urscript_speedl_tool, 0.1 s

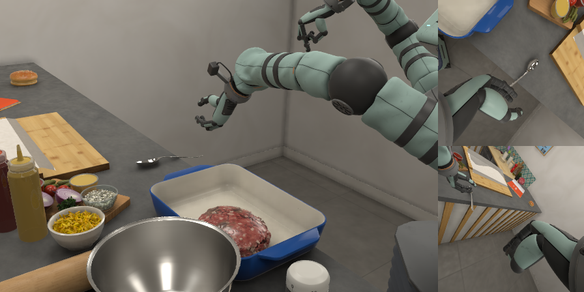R 237 218 1197, 0 100 0, -92 0 39, 0, tips 18 37 67, 15 40 104, 5 37 63. L -40 345 1050, -62 20 76, 2 -96 27, 22, tips 13 -22 104, 20 -56 105, 5 -56 105. Camera 479, 0 38 92, 100 -1 0

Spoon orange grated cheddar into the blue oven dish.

speedl(in_tool([0.000, 0.000, 0.000, 0.00, 0.00, 0.00]), a=5) # right
rq_move(255) # right
set_thumb([0.000, 0.000, 0.000]) # right
set_index([0.000, 0.000, 0.000]) # right
set_middle([0.000, 0.000, 0.000]) # right
speedl(in_tool([-0.002, -0.024, 0.005, 0.00, 0.00, 0.00]), a=5) # left
rq_move(187) # left
set_thumb([0.000, 0.000, 0.000]) # left
set_index([0.000, 0.000, 0.000]) # left
set_middle([0.000, 0.000, 0.000]) # left
